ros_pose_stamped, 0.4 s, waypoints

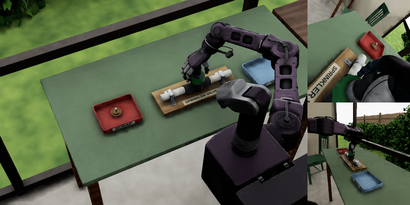R 545 -194 95, 0 0 -100, 6 100 0, 72, tips 13 -3 105, 17 81 106, 3 82 106, -11 82 102, -23 81 89. Base. Camera -408 508 1388, 55 -30 -78, -49 -87 -2
pose: {position: {x: 0.5446, y: -0.1941, z: 0.0955}, orientation: {x: -0.030, y: -1.000, z: -0.001, w: 0.001}}
gripper: {position: 0.0722}
thumb: {thumb_x: 0.0125, thumb_y: -0.0032, thumb_z: 0.1047}
index: {index_x: 0.0175, index_y: 0.0812, index_z: 0.1056}
middle: {middle_x: 0.0032, middle_y: 0.0822, middle_z: 0.1056}
ring: {ring_x: -0.0107, ring_y: 0.0820, ring_z: 0.1020}
little: {little_x: -0.0232, little_y: 0.0813, little_z: 0.0892}
base: {forward: 0.0000, left: 0.0000, turn_left: 0.000}

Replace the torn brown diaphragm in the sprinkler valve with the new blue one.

pose: {position: {x: 0.5445, y: -0.1930, z: 0.0948}, orientation: {x: 0.161, y: -0.987, z: 0.001, w: 0.001}}
gripper: {position: 0.0399}
thumb: {thumb_x: 0.0129, thumb_y: 0.0117, thumb_z: 0.1048}
index: {index_x: 0.0174, index_y: 0.0685, index_z: 0.1056}
middle: {middle_x: 0.0033, middle_y: 0.0689, middle_z: 0.1052}
ring: {ring_x: -0.0107, ring_y: 0.0679, ring_z: 0.1020}
little: {little_x: -0.0228, little_y: 0.0717, little_z: 0.0920}
base: {forward: -0.0001, left: -0.0001, turn_left: 0.000}
